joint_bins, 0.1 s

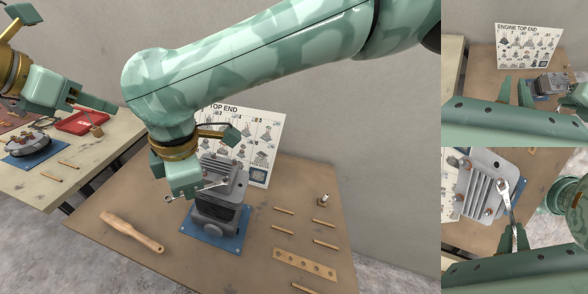R joints 136 -1 -107 101 146 -82 5, 373 65 282, 3 -1 -100, -94 -35 -3, 10. L joints 100 70 -58 125 -115 88 -2, 492 236 405, 59 -40 -70, -57 -82 0, 15. Torso joints 266. Base. Head 0 41. Camera 180 0 569, 75 0 -66, 0 -100 0

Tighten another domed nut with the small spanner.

128 128 128 128 128 128 128 1 128 128 128 128 128 128 128 35 128 128 128 128 128 128
